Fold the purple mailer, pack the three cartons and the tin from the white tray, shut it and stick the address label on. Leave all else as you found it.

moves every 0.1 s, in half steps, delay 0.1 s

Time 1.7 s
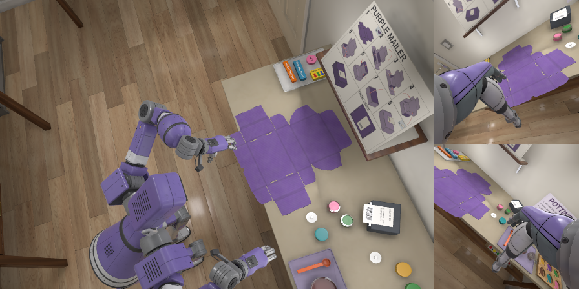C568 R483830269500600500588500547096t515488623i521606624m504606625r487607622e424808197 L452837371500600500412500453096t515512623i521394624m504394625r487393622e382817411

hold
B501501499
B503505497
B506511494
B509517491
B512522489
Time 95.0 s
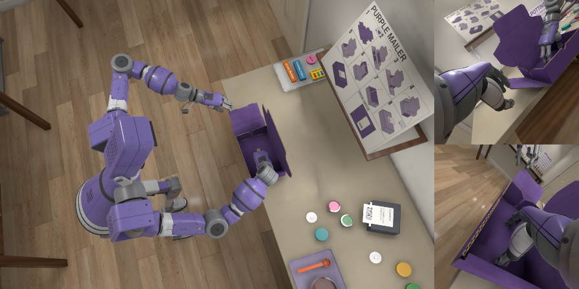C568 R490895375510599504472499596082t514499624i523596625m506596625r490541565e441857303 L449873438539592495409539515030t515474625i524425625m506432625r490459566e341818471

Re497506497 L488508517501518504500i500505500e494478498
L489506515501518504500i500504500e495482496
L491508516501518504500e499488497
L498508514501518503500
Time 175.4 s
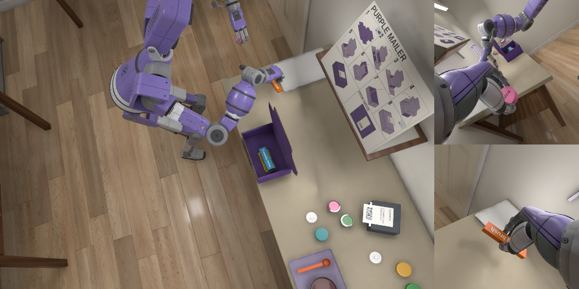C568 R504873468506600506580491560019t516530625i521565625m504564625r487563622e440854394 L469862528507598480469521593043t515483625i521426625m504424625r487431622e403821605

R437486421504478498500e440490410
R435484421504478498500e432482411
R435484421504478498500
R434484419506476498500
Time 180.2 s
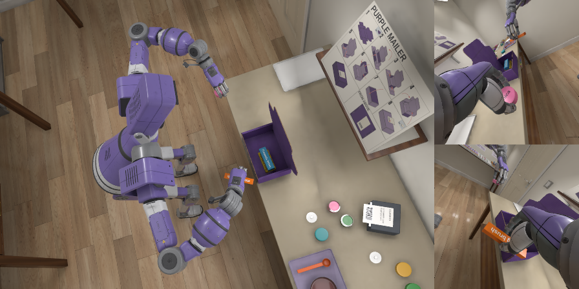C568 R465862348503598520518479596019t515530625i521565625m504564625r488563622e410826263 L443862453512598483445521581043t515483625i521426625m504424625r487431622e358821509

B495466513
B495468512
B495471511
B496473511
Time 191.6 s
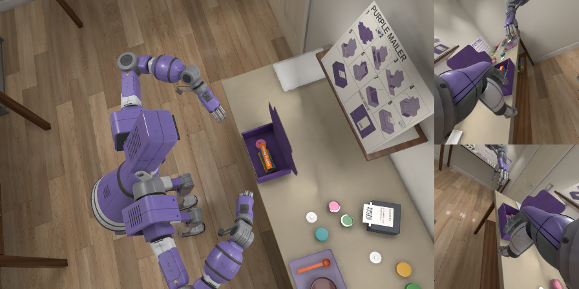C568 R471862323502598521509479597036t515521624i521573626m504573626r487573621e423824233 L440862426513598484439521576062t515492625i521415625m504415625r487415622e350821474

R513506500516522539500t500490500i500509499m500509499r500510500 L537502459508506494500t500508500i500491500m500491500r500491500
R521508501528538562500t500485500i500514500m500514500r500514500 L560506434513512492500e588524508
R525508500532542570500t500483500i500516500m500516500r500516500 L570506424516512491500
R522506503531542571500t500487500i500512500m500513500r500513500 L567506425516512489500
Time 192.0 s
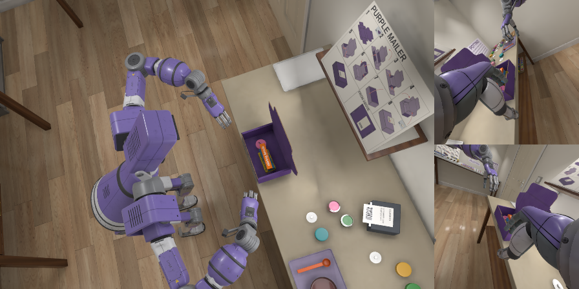C568 R473863323477590538535472589060t515509624i521585625m504585625r487585622e423827234 L449863416516598490444518581078t515499625i521406626m504407625r487406622e367826475

R519502506531542571500 L565506425516512489500
R519500506531544571500 L567506425516512490500
R520498509531544571500 L567506425516512491500e609510469
R520496509529540564500 L561506432514512490500e596504465
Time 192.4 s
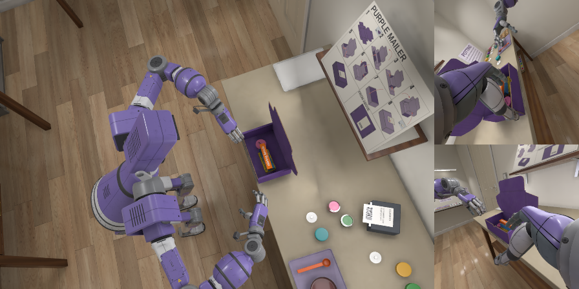C568 R477862326454556568574482565080t515499624i521594625m504595625r487595622e423830234 L463865399523597500453511588079t515500625i521406625m504406625r487406622e391830469

R516494509525532552500 L551504443511510491500e577502466
R514492509519528544500 L541504453511508493500
R514492509518526542500 L538504456511508493500
R518490510523532552500 L547506446511508491500
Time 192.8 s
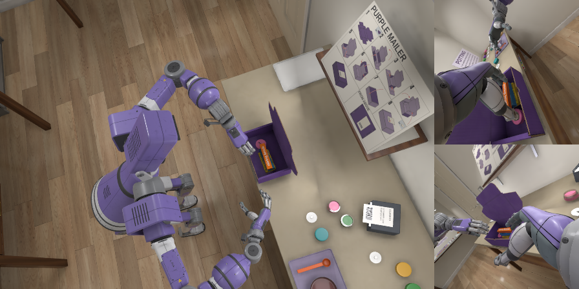C568 R480859328457524587590505543080t515499624i521594625m504595625r487595622e421832233 L474866387529595507460505591079t515500625i521406625m504406625r487406622e406830461

R523486512527538564500 L556514439513510492500
R531480515529540571500 L547532453511508493500
R534478518525540571500 L530548474506504496500
R530480518517532563500 L514548490
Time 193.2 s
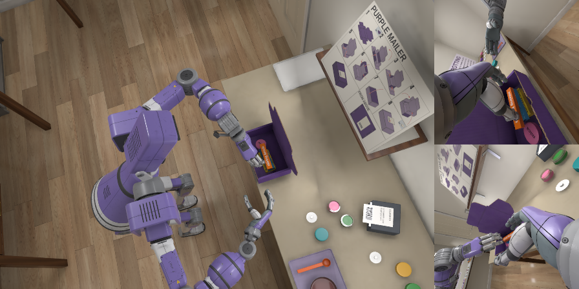C568 R487854331481488597588542522080t515499624i521594625m504595625r487595622e418836233 L484871376534593513466500594079t515500625i521406625m504406625r487406622e417833451

R527484515510520547500e520476504 L504534499
R527486513506514540500 L500528500
R526486511504514539500 L500526500
R526484511502510539500 L497522501
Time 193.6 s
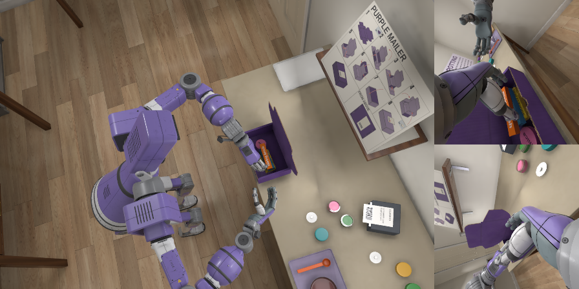C568 R494851335502477597571569515080t515499624i521594625m504595625r487595622e423830234 L485878375535593513466500594079t515500625i521406625m504406625r487406622e417837451

R529484514498504539500 L494514500
R530488516494502538500 L492510497
R532486517494502538500 L492510497
R536486518491498539500 L494508498
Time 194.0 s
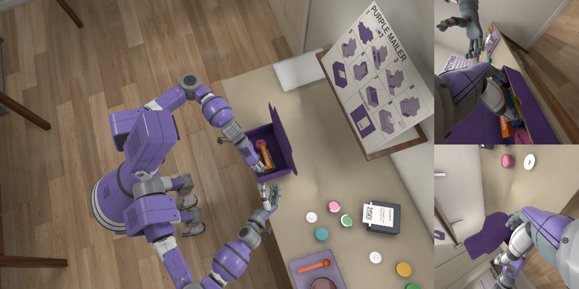C568 R501848338511481597549587511080t515499624i521594625m504595625r487595622e430830238 L484881375535593513466500594079t515500625i521406625m504406625r487406622e416838451

R549484529484488549500 L496506499
R562480542478480560500 L498502499
R561482545476476559500
R547490541479478550500
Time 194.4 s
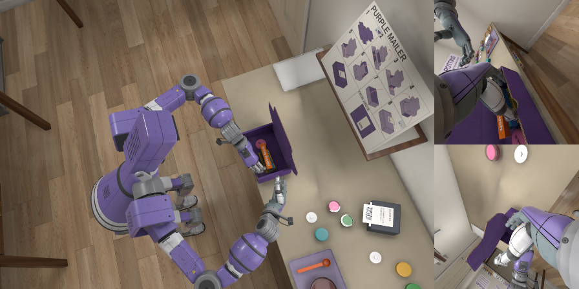C568 R512844345506496600511599503080t515499624i521594625m504595625r487595622e449834255 L483882375535593513466500594079t515500625i521406625m504406625r487406622e416839451

R544492538481480544500
R540494539482482540500
R530498544485484533500
R522500549487488527500
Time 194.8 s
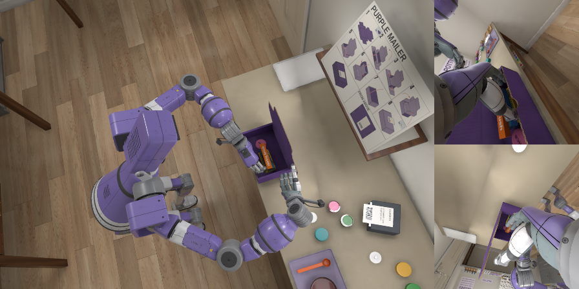C568 R521843353490509599478597489080t515499624i521594625m504595625r487595622e465827281 L483882375535593513466500594079t515500625i521406625m504406625r487406622e416839451

R512500552491490522500
R497500560
R484502562501500498500
R479502552504502487500
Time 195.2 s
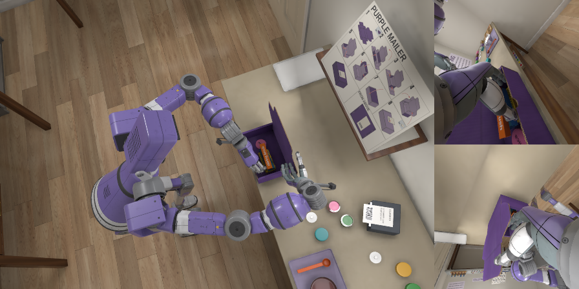C568 R522843366482512598467593482080t515499624i521594625m504595625r487595622e469824297 L483882375535593513466500594079t515500625i521406625m504406625r487406622e416839451

R479500539508500477500
R481500519511500466500
R483502501513500460500
R484508492515500454500e479528423
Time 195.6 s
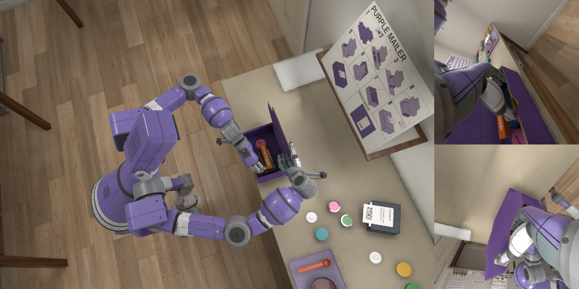C568 R518843373484510598486598488080t516499624i520594625m504595625r487595622e466830286 L483882375535593513466500594079t515500625i521406625m504406625r487406622e416839451

R484514492515500454500 Le502494501
R484524492517500455500 L500500500500502500500
R487536494517500455500t495502500i503502500
R489550494513500460500t494504500
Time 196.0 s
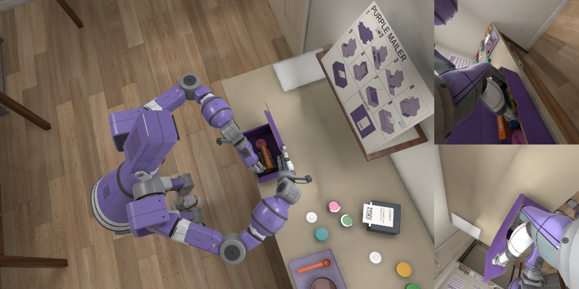C568 R513846371487504599519598499082t519495624i518590625m504595625r487595622e460837273 L483882375535593513466500594079t515500625i520406625m504406625r487406622e416838451

R491558495513500462500t493506501i504506500
R489558494514500458500t493506501i504506500
R489550494513500460500t494507501i505506499 Li502500500
R495530496508500475500t494508501i505508499
